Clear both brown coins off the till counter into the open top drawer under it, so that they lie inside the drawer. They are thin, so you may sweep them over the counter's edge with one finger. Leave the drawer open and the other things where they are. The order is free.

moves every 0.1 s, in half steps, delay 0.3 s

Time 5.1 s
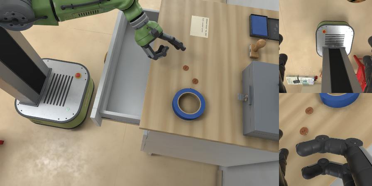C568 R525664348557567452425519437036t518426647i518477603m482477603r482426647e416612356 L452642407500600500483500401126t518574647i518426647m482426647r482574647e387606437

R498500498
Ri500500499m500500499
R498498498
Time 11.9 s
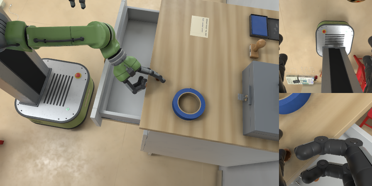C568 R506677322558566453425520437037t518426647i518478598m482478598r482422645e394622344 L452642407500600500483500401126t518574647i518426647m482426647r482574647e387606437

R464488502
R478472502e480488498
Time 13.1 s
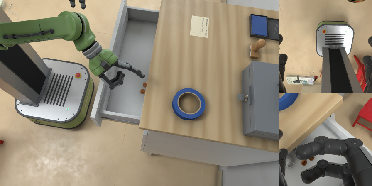C568 R489668322557567452425519437037t518426647i518478598m482478598r482426646e377621342 L452642407500600500483500401126t518574647i518426647m482426647r482574647e387606437

hold
hold
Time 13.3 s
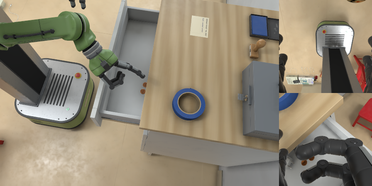C568 R489668322557567452425519437037t518426647i518478598m482478598r482426646e377621342 L452642407500600500483500401126t518574647i518426647m482426647r482574647e387606437

R486470482t500513500i500538543m500538543r500513500
R472442462t500506500i500579550m500579550r500508500
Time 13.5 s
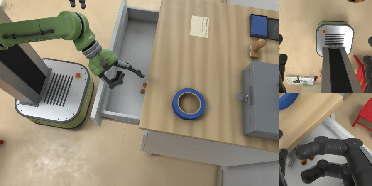C568 R489668322557567452425519437037t518426647i518478598m482478598r482426646e377621342 L452642407500600500483500401126t518574647i518426647m482426647r482574647e387606437

R463434446t500499499i500586542m500586542r500499499
R455438433t500491500i500567513m500567513r500491500
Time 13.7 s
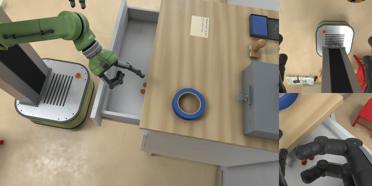C568 R489667321557567452425519437037t518426647i518479598m482479598r482426647e377621342 L452642407500600500483500401126t518574647i518426647m482426647r482574647e387606437

R451448427
R451458423i500515497m500515497r500497500
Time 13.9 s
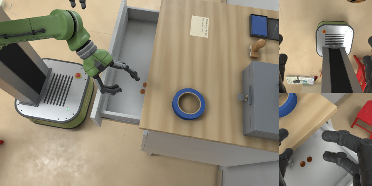C568 R484658314557567452425519437090t518432647i518538649m482538649r482434647e371619341 L452642407500600500483500401126t518574647i518426647m482426647r482574647e387606437

R457470431
R465482448i500505499m500505499
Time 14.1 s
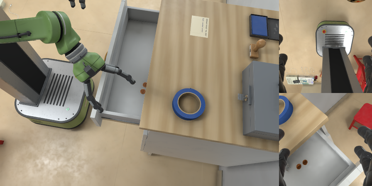C568 R479652306557567452425519437125t518426647i518567648m482567648r482426647e366617341 L452642407500600500483500401126t518574647i518426647m482426647r482574647e387606437

R480492472
R492496492i500501500m500501500
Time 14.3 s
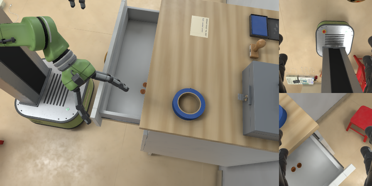C568 R475649300557567452425519437126t518426647i518571647m482571647r482426647e365616341 L452642407500600500483500401126t518574647i518426647m482426647r482574647e387606437

hold
R498500502500500500500
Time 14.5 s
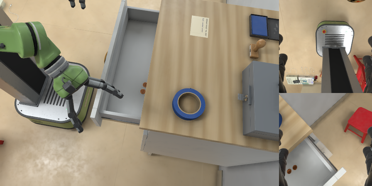C568 R472648294557567452425519437126t518426647i518574647m482574647r482426647e362616343 L452642407500600500483500401126t518574647i518426647m482426647r482574647e387606437

hold
R498498500
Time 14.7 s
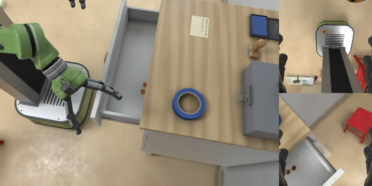C568 R472647294557567452425519437126t518426647i518574647m482574647r482426647e362616343 L452642407500600500483500401126t518574647i518426647m482426647r482574647e387606437

hold
hold
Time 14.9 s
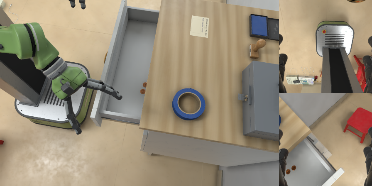C568 R472648294557567452425519437126t518426647i518574647m482574647r482426647e362616343 L452642407500600500483500401126t518574647i518426647m482426647r482574647e387606437

hold
hold
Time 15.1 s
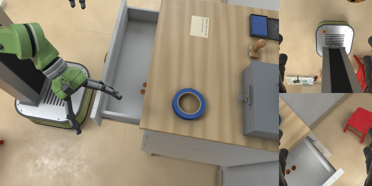C568 R472648294557567452425519437126t518426647i518574647m482574647r482426647e362616343 L452642407500600500483500401126t518574647i518426647m482426647r482574647e387606437

hold
hold
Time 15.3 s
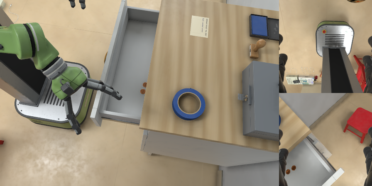C568 R472647294557567452425519437126t518426647i518574647m482574647r482426647e362615343 L452642407500600500483500401126t518574647i518426647m482426647r482574647e387606437

hold
hold
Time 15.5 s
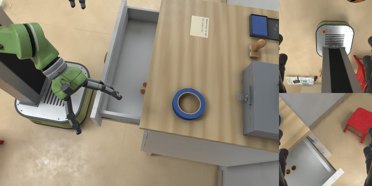C568 R472647294557567452425519437126t518426647i518574647m482574647r482426647e362615343 L452642407500600500483500401126t518574647i518426647m482426647r482574647e387606437

done
